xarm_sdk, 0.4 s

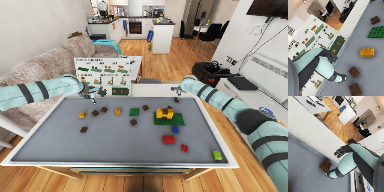R 715 -253 67, 0 0 -100, 97 -23 0, 55, tips 13 6 104, 18 73 105, 3 73 105. L 623 282 123, 0 0 -100, -93 37 0, 55, tips 12 -5 104, 18 -73 106, 3 -74 105. Base. Head 0 31. Camera 190 1 553, 73 0 -68, 0 -100 0
right.set_servo_cartesian([715.1, -252.8, 67.5, -179.7, -0.1, 76.5])
right.set_gripper_position(577)
right.move_thumb(12.8, 5.8, 104.2)
right.move_index(18.1, 72.8, 105.4)
right.move_middle(2.9, 73.3, 105.2)
left.set_servo_cartesian([622.9, 282.5, 123.4, -179.9, 0.0, -111.4])
left.set_gripper_position(584)
left.move_thumb(12.4, -5.4, 104.3)
left.move_index(17.6, -73.2, 105.5)
left.move_middle(2.9, -73.5, 104.9)
base.move(0.0, 0.0, 0.0)
head.move(-0.1, 31.5)

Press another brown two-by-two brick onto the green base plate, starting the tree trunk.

right.set_servo_cartesian([715.1, -253.3, 65.1, -180.0, -0.3, 76.5])
right.set_gripper_position(581)
right.move_thumb(12.9, 5.8, 104.2)
right.move_index(18.1, 72.9, 105.4)
right.move_middle(2.9, 73.8, 105.1)
left.set_servo_cartesian([622.7, 282.3, 123.4, -179.9, 0.0, -111.4])
left.move_thumb(12.4, -5.5, 104.3)
left.move_index(16.8, -73.4, 105.4)
left.move_middle(2.9, -73.7, 104.9)
base.move(0.0, 0.2, 0.0)
